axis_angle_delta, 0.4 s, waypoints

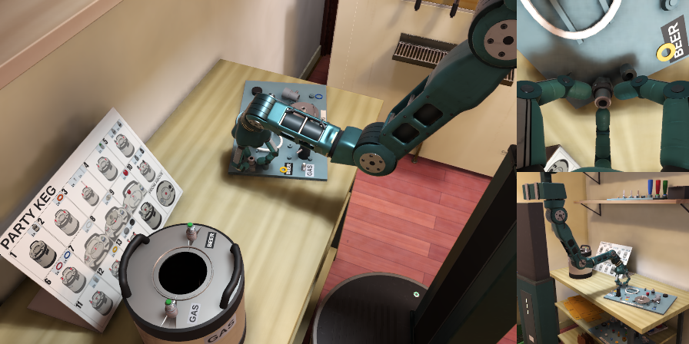R 507 -156 835, 0 0 -100, -59 81 0, 31, tips 0 -24 136, 20 12 136, -21 12 137. Base. Camera 321 665 1705, 14 -67 -73, -98 -20 0

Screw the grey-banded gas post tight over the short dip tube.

position: 0.0 0.0 0.0; gripper: 1.5; thumb: 0.0 0.8 0.0; index: -0.7 -0.5 0.0; middle: 0.8 -0.5 0.0
